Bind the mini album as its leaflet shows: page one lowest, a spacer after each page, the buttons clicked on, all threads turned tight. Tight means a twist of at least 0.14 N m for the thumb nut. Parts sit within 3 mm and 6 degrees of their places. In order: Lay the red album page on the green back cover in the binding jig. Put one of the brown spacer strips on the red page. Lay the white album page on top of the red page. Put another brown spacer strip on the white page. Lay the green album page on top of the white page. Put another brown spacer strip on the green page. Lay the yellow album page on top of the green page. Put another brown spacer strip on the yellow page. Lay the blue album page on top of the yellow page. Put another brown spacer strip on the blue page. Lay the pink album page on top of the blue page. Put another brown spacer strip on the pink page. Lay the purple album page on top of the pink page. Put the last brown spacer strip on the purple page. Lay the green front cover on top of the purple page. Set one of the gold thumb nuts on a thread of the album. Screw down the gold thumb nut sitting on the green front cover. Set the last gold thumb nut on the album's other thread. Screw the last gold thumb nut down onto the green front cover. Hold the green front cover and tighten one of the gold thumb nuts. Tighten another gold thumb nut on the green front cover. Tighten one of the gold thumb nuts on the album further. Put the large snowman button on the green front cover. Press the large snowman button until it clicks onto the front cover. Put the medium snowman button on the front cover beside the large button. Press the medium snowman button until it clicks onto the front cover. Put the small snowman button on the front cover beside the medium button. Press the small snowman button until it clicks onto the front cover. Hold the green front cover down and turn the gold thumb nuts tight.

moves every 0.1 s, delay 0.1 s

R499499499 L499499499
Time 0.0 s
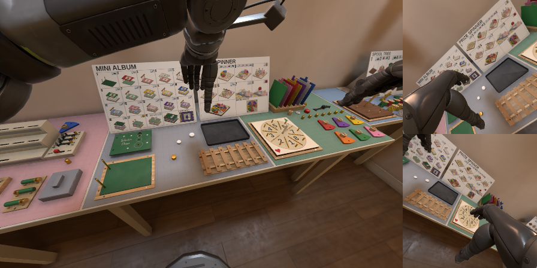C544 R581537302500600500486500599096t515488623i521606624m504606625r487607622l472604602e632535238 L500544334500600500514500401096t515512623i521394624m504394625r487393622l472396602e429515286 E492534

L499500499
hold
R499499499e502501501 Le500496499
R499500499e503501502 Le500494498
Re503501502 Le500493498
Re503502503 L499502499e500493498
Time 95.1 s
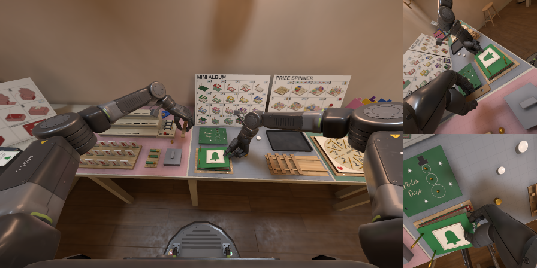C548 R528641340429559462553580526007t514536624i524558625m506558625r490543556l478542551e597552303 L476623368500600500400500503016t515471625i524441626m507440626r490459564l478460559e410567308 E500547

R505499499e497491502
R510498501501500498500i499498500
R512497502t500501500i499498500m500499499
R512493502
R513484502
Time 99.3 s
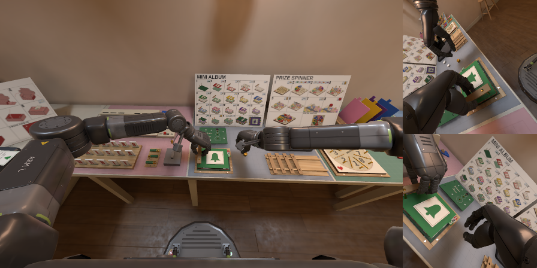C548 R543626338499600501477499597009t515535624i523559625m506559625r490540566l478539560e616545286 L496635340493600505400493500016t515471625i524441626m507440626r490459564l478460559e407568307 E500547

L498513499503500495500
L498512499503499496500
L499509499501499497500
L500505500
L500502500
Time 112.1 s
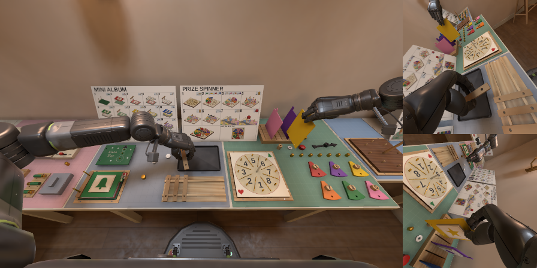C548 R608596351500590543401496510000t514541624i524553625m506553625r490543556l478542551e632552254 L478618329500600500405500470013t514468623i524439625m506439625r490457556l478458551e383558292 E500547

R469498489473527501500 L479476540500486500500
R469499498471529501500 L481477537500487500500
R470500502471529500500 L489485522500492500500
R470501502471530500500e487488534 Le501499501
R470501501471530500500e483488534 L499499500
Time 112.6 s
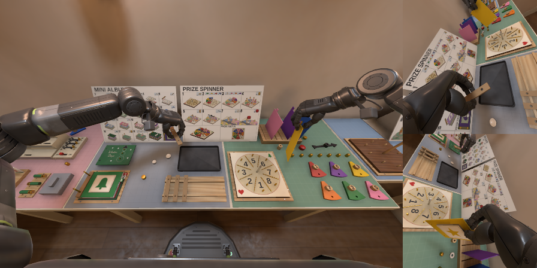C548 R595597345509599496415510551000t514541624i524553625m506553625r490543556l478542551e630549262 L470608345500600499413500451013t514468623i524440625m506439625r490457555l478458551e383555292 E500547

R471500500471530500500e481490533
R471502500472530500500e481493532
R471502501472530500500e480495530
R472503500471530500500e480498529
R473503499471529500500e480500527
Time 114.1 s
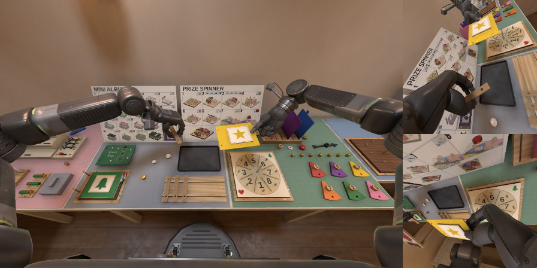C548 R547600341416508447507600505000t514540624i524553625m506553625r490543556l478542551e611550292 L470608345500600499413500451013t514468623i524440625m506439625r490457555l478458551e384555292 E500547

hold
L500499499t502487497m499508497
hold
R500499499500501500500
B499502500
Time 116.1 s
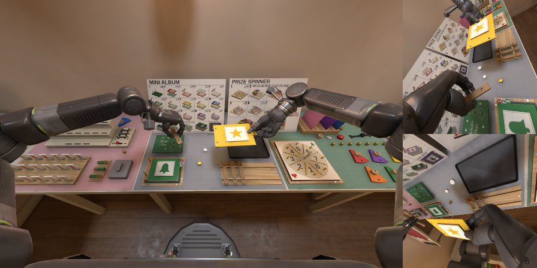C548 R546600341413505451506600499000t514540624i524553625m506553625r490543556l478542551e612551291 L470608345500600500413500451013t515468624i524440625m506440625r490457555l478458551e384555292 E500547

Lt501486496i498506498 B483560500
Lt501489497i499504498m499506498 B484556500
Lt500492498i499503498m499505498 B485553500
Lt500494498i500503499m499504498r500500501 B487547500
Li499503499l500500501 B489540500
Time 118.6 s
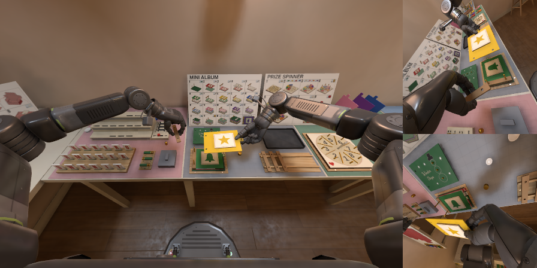C548 R534613341414506449509599496000t515540624i524553625m507553625r490543556l478542551e604559298 L469614354500600499405500469015t514469624i524440625m506440625r490458558l478459553e389560296 E500547

R475528499499500498500 L498514522501517500500
R482525499 L498515523501517500500
R489518499 L499512517501513500500t500494498i500502499
R496507499500500500500 L500505507l500500501
Lr500500501
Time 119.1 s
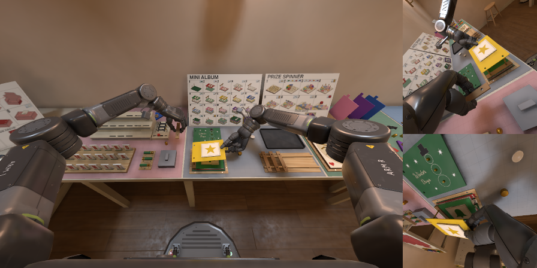C548 R522628341415506448512599493000t515540624i524553625m507553625r490543556l478542551e594568302 L468623365501600499400501498014t515469624i524439625m506440625r490458557l479459552e402567304 E500547

Lt500491498i499503500m500505498
L499498499t501487497i499505499m499507497r500499500
R500500499 Lt501486496i499506498r500499499l500499499
R500501499501500500500 Lt501488496i499506498r500499498
R501502498502500501500 Lt500490497i500505499m500506497
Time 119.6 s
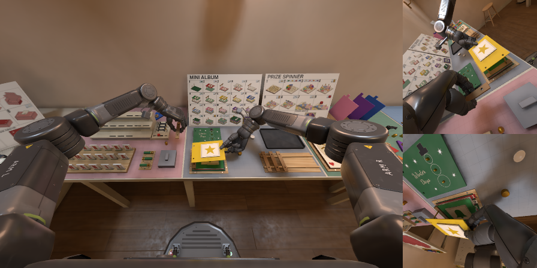C548 R522629341415507448512599493000t515540624i524553625m507553625r490543556l478542551e594568303 L468623366500600500400500499014t515468624i523440625m506440625r490457557l478459552e403567304 E500547

R501502498 Lt500492498i500504499
R500502498 L500499499500501500500
R500503498501500500500 L500499499t500492498i499503499m500505498
R500504499 Lt500493498m500504498
R500504499 Li499502500m500504499r500500501
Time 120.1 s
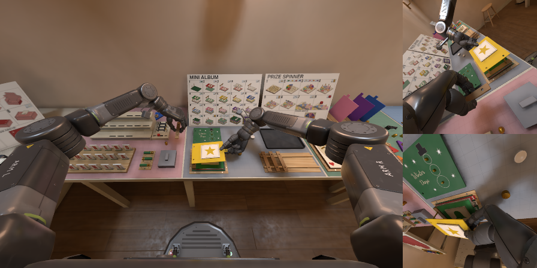C548 R522630341415507449511599495000t515540624i524553625m507553625r490543556l478542551e595569302 L468623366500600500400500500014t515469624i524440625m506441625r490457556l478458551e403567305 E500547

R499504499 Lr500501501l501501501
R500504499
R500503499 Lt500494499r500501501
Lt500495499i500502499m500504498r500500501l501500501
Lt500496499m500503498r500500502l501500502
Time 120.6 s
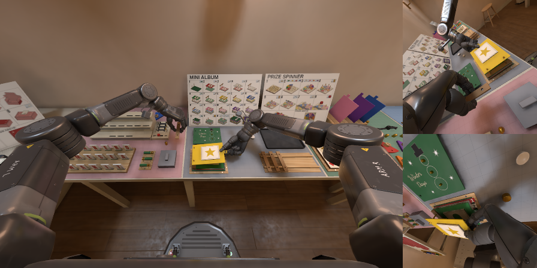C548 R522633341415507449511599496000t515540624i524553625m507553625r490543556l478542551e594571302 L468623366500600500400500500014t515469624i523439626m507440626r490458557l478459552e403567304 E500547

Lt500497499i500501499m500502499r500501502l500501502
Lr500501503l500501502
R500500499e498497502 Lt500494499m499503499
R500501499500500498500 Lt501490497i500503499m499505498r500499500l501500500
R499502500500500496500 Lt501488497i500505499m499506498r500499497l500499498
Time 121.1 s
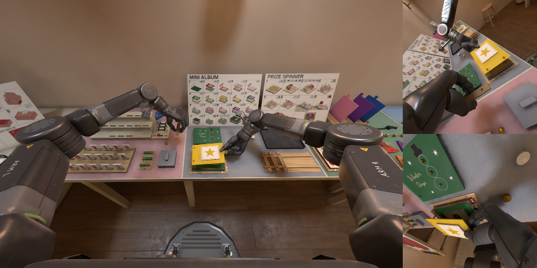C548 R522633341415507449511599495000t515540624i524553625m507553625r490543556l478542551e593569303 L468623366500600500400500500015t514470624i524439625m506440625r490459561l478460555e403567304 E500547

R499502500500500496500
R499503499500500497500 Li499505499l500499498
R499503499500500497500 Lt500491498i499504499r500499498l500499498
R499502499500500496500 Lt500493498i499503499m500505498
R499501499500500496500 Lt500494498i499502499m500504498
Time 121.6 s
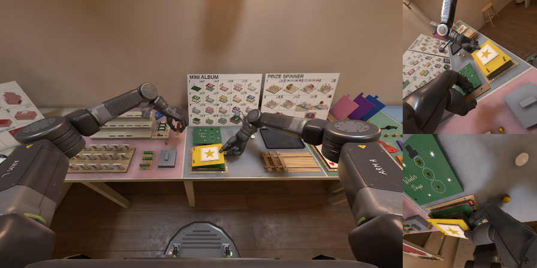C548 R521636341415513449518598495000t515540624i524553625m507553625r490543556l478542551e592569304 L468623366500600500400500500014t515469624i524440625m506440625r490457557l478459552e403567304 E500547

R499501499500500497500 Lt500495499m500503499r500501501l501501501
R500500499 Lt500496499i500501500r500501502l501501502
Lt500493498i500502499m500504498
Lt500491498i500503499
Lt500493498r500500499
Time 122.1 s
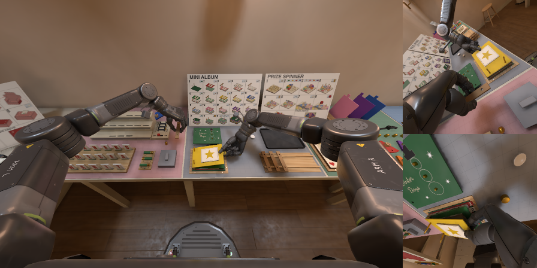C548 R521636341416516449522598495000t515540624i524553625m507553625r490543556l478542551e591568304 L468623366500600500400500500015t514469624i524439625m506440625r490458559l479459553e403567304 E500547

Rt501508497i499496498m499496498 Lt500491498m500505498l500500499
Rt499500500i500499500m500499500 Lt501490498i499504499r499499498l500499499
Rt500499500i500501500m500501500 Ll500499498
Rt500499500i500502500m500502500 Lr500499498
Rt500499500i500503500m500503500 Lt500492498i500503499
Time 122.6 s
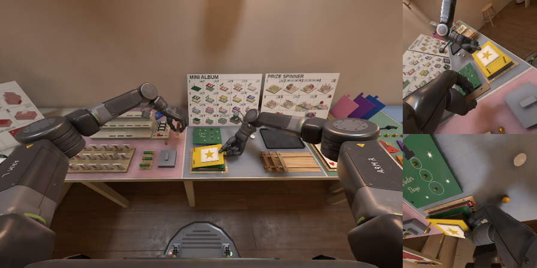C548 R521636341416516449522598495001t515538625i524554625m507554625r490543556l478542551e591568304 L468623366500600500400500500014t515469624i523440625m507440625r490457557l478458552e403567304 E500547

Rt500498500i500503500m500503500 Lt500494498i500502499m499504498r500500501
Rt500497500i500503500m500503500 Lt500496499i500501500m499503499r500501502l501501502
Lt500496499r500501503l501501503
Lt500494499i500502500m500503499r500501503
hold
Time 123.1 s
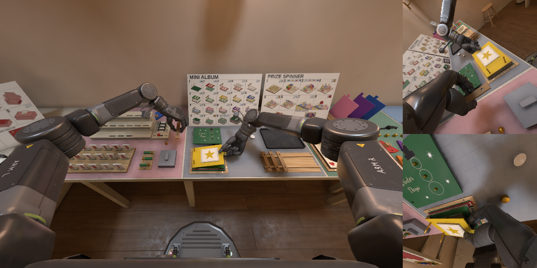C548 R521636341416516449521598495008t515535625i524558625m507559625r490543556l478542551e591568304 L468623366500600500400500500015t514469625i524439626m506440625r490458559l479459554e403567304 E500547

Lt500495499
Lt500496499i500501500m500503499l500500501
R499499498503500498500 Lt500497499m500502499r500500501
R499499498507499494500 Lr500501502l500501502
R500500498510499491500 Lt500498499
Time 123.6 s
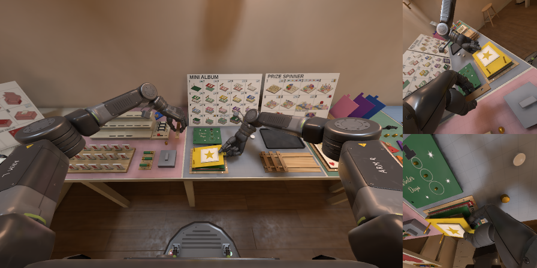C548 R521636341416519449524597498008t515535625i524558625m507559625r490543556l478542551e592567304 L468623366500600500400500500015t514470625i524439626m506440625r490458561l479460555e403567304 E500547

R499500498511499491500 Lr500501502l500501502
R499500497511499491500 Lm500501500
R499500498512499490500 Lt501495499i499502499m500502499
R499500498512499490500 Lt501492499i499503499m500503499r500499499l501499499
R499500497511498491500e497481503 Lt501492498m500504498r500499498l501499498
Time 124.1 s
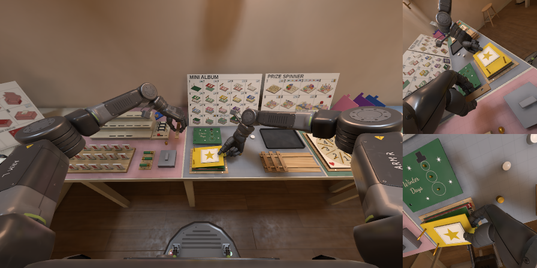C548 R521638340424547455542588520009t515535625i524558625m507559625r490543556l478542551e595557304 L468623366500600500400500500015t515470624i524440625m506440625r490459563l478461557e403567304 E500547

R502499498508499493500 Lt501492498r500500497
R507498501 Lt501494498r500500497l500500498
R511498502501500499500 Lt500495499m500503499r500499498
R512497502 Li500502499
R513491502 Lt500494499i500503499
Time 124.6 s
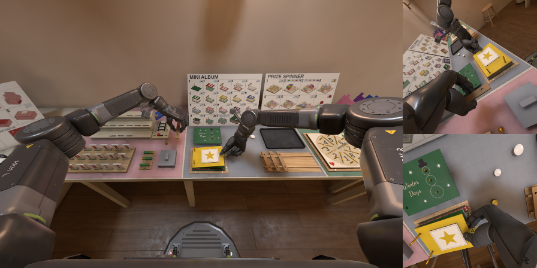C548 R524638341428555458547584527009t515535625i524558625m507559625r490543556l478542551e596553304 L468623366500600500400500500015t515469624i524440626m507440625r490458559l479460554e403567304 E500547

R515482503 Li500502499
R515478503504494498500 L504499492t500495499
R511479501511486495500 L512499481r500500501e493497497
R507483499517479493500i500501500r500499502l500499501 L518500474t500496499i499501500r500501501l500500501
R503489497521475492500r500498506l501498505e501479497 L519500472
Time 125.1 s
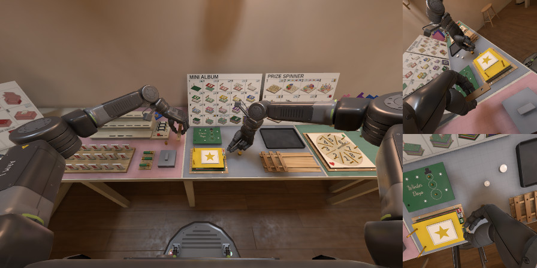C548 R532630342437563455546578543009t515535625i524558625m507559625r490543556l478542551e600547300 L472623361500600500400500500015t515469625i524440625m507440625r490458560l479460554e401567303 E500547

R502493496522474491500r500498505l500498504 L519500472r500501501
R500494495522473491500r500497505l501498504e503489496 L520500472m499502499
R501495494522472491500r500498503l501498503e507496494 L519502471500500500500r500500501l501500501
R501494495523473491500r500499503l501499503e508496493 L519500472t500497499
R501494494523473491500e510499492 L518501475r500500501
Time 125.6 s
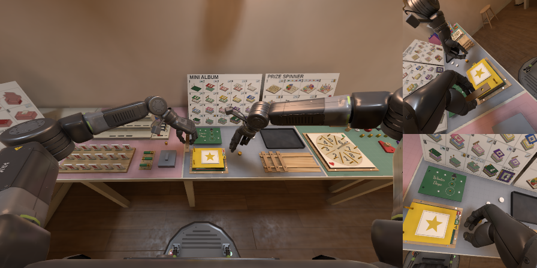C548 R534628341471588463522544587009t515535625i524559625m507559625r490539563l479538557e602540298 L483624346500600500400500500015t515469625i523439626m506440625r490459561l479460555e398566302 E500547

R501495493522473491500r500500502e513508491 L515505478t501496499
R501495494522473491500r500501501l500501501e514507490 L510509485t501493498i500503499m500503499
R502496493523473491500r500501501e514505489 L505513492t501491498i500504499m500504499r499499498l500500498
R501497494518479493500r500501501l500501501 L501512497r499500497
R500497497509490497500 Lt500491498m500505498
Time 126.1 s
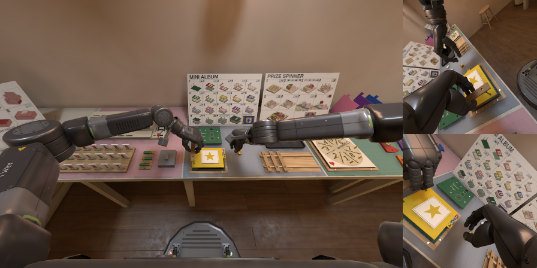C548 R536626339499600496478504597009t515535625i524559625m507559625r490540565l479539559e608541293 L488628338500600500400500500014t515469624i524439626m506440625r490459561l479460555e398567302 E500547

Lt500492498r500499497l500499498
Lt500494498m500504498
Lt500495499i500502499m500503499r500499499
L499500499t500496499r500500501l501500501
L500502499r500501502l501501502
